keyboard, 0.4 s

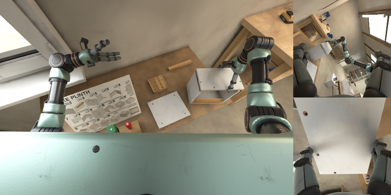R 460 603 408, -3 100 -2, -1 2 100, 126, tips 0 -82 142, 12 80 143, -12 80 143. L -137 387 407, 97 -12 22, 0 -87 -49, 126, tips 0 90 136, 12 -88 137, -12 -88 137. Base. Camera 820, 0 91 42, 100 0 0

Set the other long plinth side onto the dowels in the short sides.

R> d1 f4 w1
